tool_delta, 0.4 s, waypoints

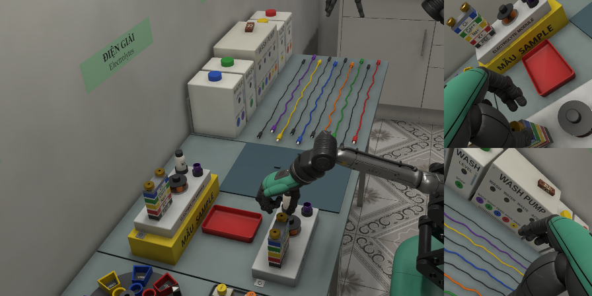R 391 589 1680, 0 100 0, -94 0 35, 96, tips 15 -12 123, 21 106 124, 4 106 125, -13 107 122, -28 104 102. L 75 777 877, 0 100 0, 93 0 -37, 30, tips 15 -24 124, 24 -68 125, 6 -70 125, -10 -40 66, -22 -39 60. Base. Camera 929, -5 56 83, 100 8 0

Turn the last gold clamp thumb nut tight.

R501502501500500500500 L467488501500500500501t500500500i500499500m500500500r500500499l500500500
